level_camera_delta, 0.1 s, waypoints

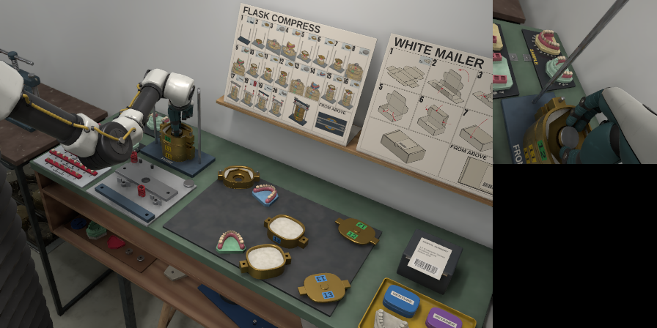R -181 825 1289, 0 100 0, -14 0 99, 28, tips 15 25 125, 24 68 125, 6 68 126, -10 42 60, -22 40 54. Base. Camera 934, 3 59 80, 100 -5 0

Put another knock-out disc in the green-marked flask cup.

R500498500500501500507t500497500i500504500m500504500r501499501l500500500 B500499500
